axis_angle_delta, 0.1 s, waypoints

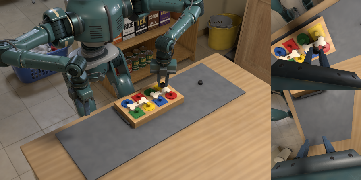R 437 -309 157, 0 1 -100, 100 2 0, 45. L 454 77 108, 0 1 -100, 64 77 1, 21. Base. Camera 1353 -683 1073, -63 43 -65, 57 82 -2

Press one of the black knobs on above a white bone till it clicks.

right position: 0.1 -0.7 -1.6; rotation: -0.82 -0.53 -0.24 0.3
left position: -0.5 -0.7 -1.2; rotation: -0.68 0.41 0.61 0.4; gripper: 1.2
base: -0.1 -0.1 0.0
